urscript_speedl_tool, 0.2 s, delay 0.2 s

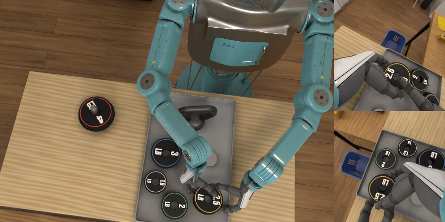R 136 1214 157, 57 63 -52, -66 73 16, 86, tips 15 -3 124, 22 96 125, 4 99 125. L 188 1220 143, -82 57 9, -39 -66 64, 87, tips 15 3 124, 22 -98 125, 3 -100 125. Base. Camera 1313, 1 94 35, 100 -1 0

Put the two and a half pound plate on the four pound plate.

speedl(in_tool([0.003, -0.068, -0.041, 0.01, -0.05, -0.03]), a=5) # right
rq_move(66) # right
set_thumb([0.000, 0.000, 0.000]) # right
set_index([0.000, 0.000, 0.000]) # right
set_middle([-0.002, -0.006, -0.003]) # right
speedl(in_tool([0.020, 0.059, -0.053, 0.02, 0.04, -0.02]), a=5) # left
rq_move(68) # left
set_thumb([0.000, 0.000, 0.000]) # left
set_index([-0.003, 0.007, 0.002]) # left
set_middle([0.001, 0.005, 0.000]) # left
set_base([0.000, 0.000, 0.00])
